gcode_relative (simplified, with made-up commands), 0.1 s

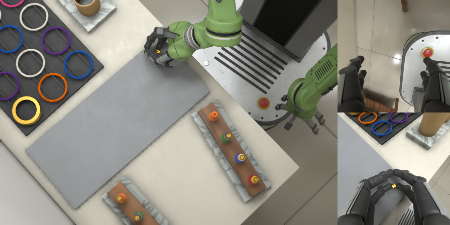R 326 -206 814, 36 -52 -77, -82 -57 0, 0, tips 18 -7 146, 18 6 146, -18 12 147, -18 -12 147. L 139 239 393, -2 20 -98, 0 -98 -20, 126, tips 18 74 147, 18 -74 147, -18 -74 147, -18 74 147. Base. Camera 589 38 2146, -11 -9 -99, -59 81 0

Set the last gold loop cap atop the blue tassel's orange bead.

T1 G91 G1 X1.2 Y4.5 Z7.2 A0.0 B0.0 C2.0 S0.0
